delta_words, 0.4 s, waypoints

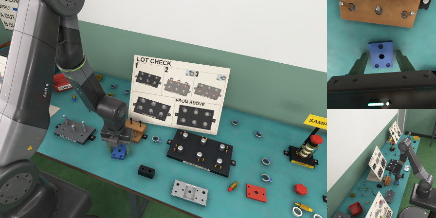R -141 699 503, 0 100 0, 99 0 -15, 66. Base. Camera 716, 4 68 73, 100 -5 0

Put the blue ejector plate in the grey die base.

R left 1 down 2 near 1 tipaway 0 close 40 B500501500
